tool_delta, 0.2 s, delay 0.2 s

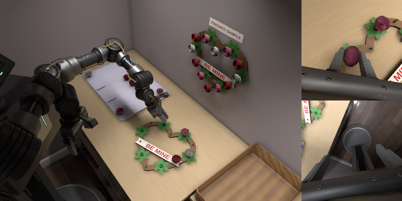R -272 772 548, 0 100 0, -22 0 -98, 110. L 55 1103 922, 50 87 -1, -1 0 -100, 35. Base. Camera 1190, -1 72 69, 100 2 0

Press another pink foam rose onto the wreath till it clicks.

R500500500 L497500505500500500498
